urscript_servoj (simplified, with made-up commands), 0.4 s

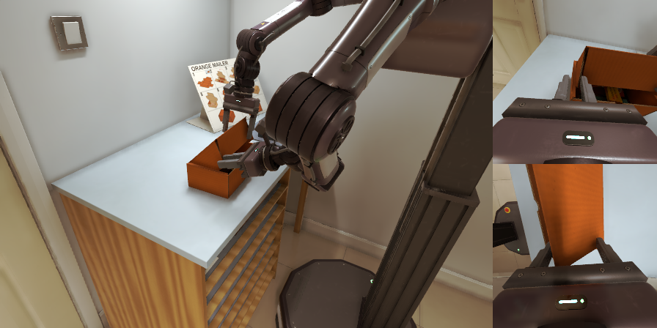R joints 82 11 -114 74 -52 3 64, 502 20 127, 2 21 -98, 100 3 3, 83. L joints 26 49 -107 103 78 -34 48, 430 212 127, 94 5 -35, 7 -100 5, 22. Torso joints 860. Base. Camera 81 774 513, 39 -77 -51, -88 -47 4
right: servoj([1.4340, 0.1868, -1.9848, 1.2973, -0.9105, 0.0505, 1.1101])
right: rq_move(63)
left: servoj([0.4602, 0.8506, -1.8679, 1.7911, 1.3608, -0.6014, 0.8336])
left: rq_move(204)
set_torso([0.860])
set_base([0.000, 0.000, 0.0000])

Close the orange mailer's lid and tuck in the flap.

right: servoj([1.4044, 0.2278, -2.0380, 1.4518, -0.7748, -0.2331, 1.1876])
right: rq_move(65)
left: servoj([0.4601, 0.8469, -1.8673, 1.7838, 1.3577, -0.6023, 0.8390])
set_torso([0.861])
set_base([0.000, 0.000, -0.0003])
